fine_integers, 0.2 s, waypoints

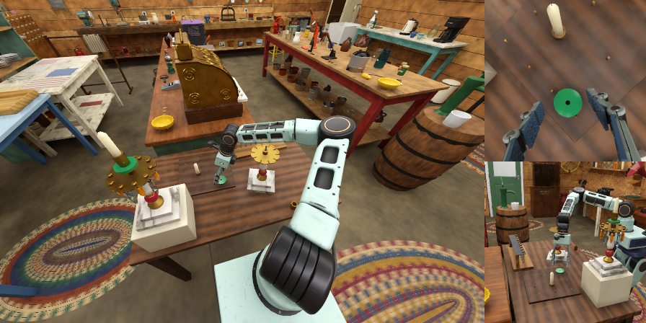R 527 89 859, 13 24 -96, 87 -50 0, 74. Base. Camera -4 114 1523, 65 -18 -74, -27 -96 0
52666,8869,85946,-25771,-14949,-3580,7432,0,0,0

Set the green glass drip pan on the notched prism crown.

52721,8727,85623,-25789,-14998,-3633,7433,3,-7,-1
